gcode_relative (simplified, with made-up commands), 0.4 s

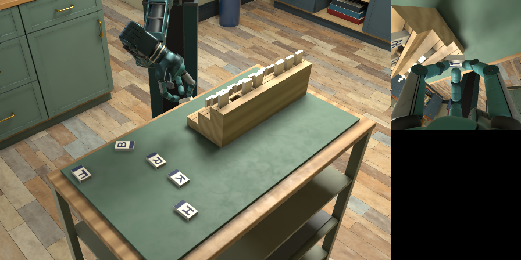R 541 97 1013, -19 31 -93, -41 -89 -21, 17, tips 0 -23 152, 20 12 153, 4 -2 139. Base. Camera 1662 196 1776, -77 -4 -63, -5 100 0

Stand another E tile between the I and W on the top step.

G91 G1 X-19.8 Y43.9 Z39.2 A0.0 B-23.8 C13.6 S3.1
